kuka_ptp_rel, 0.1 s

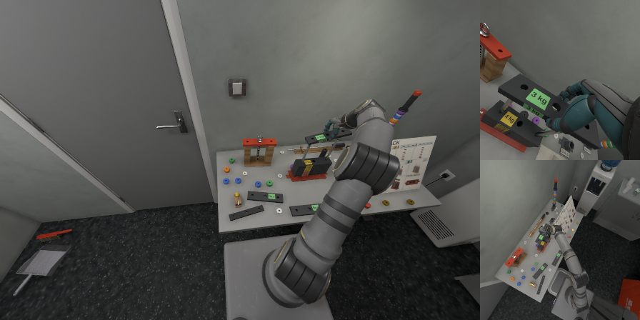R joints 45 36 6 66 23 49 -46, 536 -324 312, 0 0 -100, 99 -11 0, 43, tips 13 19 104, 18 73 107, 3 74 106. Torso joints 580. Base. Camera 19 148 790, 66 -8 -75, -12 -99 0

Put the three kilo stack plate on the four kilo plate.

PTP_REL {A1 -0.08, A2 0.23, A3 0.00, A4 -0.22, A5 -0.05, A6 -0.04, A7 0.07}
GRIP(28.0)
